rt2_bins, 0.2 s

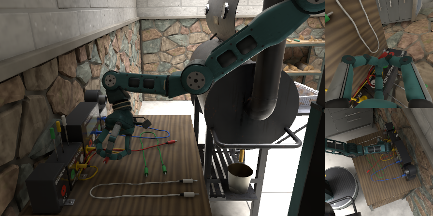R 601 -14 950, 34 72 -61, 75 18 63, 0, tips 0 -10 138, 4 2 135, -9 5 138. Base. Camera 493 626 1354, -8 -93 -37, -100 9 -2

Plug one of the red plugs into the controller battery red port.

0 138 144 128 141 138 83 210 128 128 128 128 128 129 128 128 129 128 128 128
